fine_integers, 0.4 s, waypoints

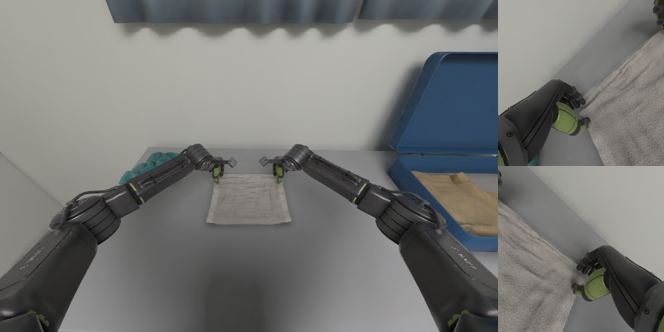R 644 -121 794, 1 2 -100, 99 10 1, 29, tips 15 25 125, 21 69 125, 4 69 125, -13 69 121, -28 71 109. L 642 128 793, 0 1 -100, -99 14 0, 29, tips 15 -25 124, 21 -69 125, 4 -69 125, -13 -69 122, -28 -71 109. Base. Head 0 42. Camera 108 0 1343, 74 0 -67, 0 -100 0
64421,-12121,79384,-21008,-23261,-297,2913,1462,2490,12459,2091,6892,12542,391,6913,12523,-1259,6926,12149,-2792,7096,10945,64240,12768,79251,-20545,23708,124,2899,1453,-2503,12433,2087,-6894,12544,380,-6908,12518,-1252,-6947,12160,-2764,-7126,10912,0,0,0,-3,7334

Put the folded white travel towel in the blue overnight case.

63284,-12024,85299,-20803,-23443,-122,3424,1464,2228,12460,2090,7146,12543,392,7166,12524,-1258,7156,12148,-2791,7353,10944,62011,13989,85349,-18983,24954,114,3388,1454,-2252,12434,2086,-7147,12544,381,-7143,12519,-1251,-7177,12160,-2763,-7358,10912,-1,2,-1,-3,7331
